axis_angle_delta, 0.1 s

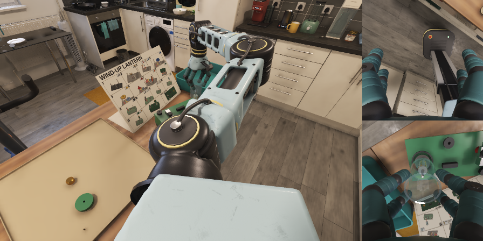R 72 -757 208, 0 0 -100, 81 59 0, 36, tips 19 -26 131, 19 26 131, -19 26 131, -19 -26 131. L 328 226 344, 0 0 -100, 0 -100 0, 112, tips 19 66 131, 19 -66 131, -19 -66 131, -19 66 131. Base. Head -83 44. Camera 61 -83 622, 9 -71 -69, -99 -12 0

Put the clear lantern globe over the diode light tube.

right position: 0.0 -0.1 -4.5; rotation: -0.81 0.32 0.49 0.1; gripper: 2.1; thumb: -0.1 1.1 -0.3; index: 0.1 -1.6 -0.5; middle: 0.1 -1.7 -0.5; ring: 0.1 1.6 -0.5
left position: 0.0 -0.1 0.0
base: 0.0 0.0 0.0
head: 0.1 0.0
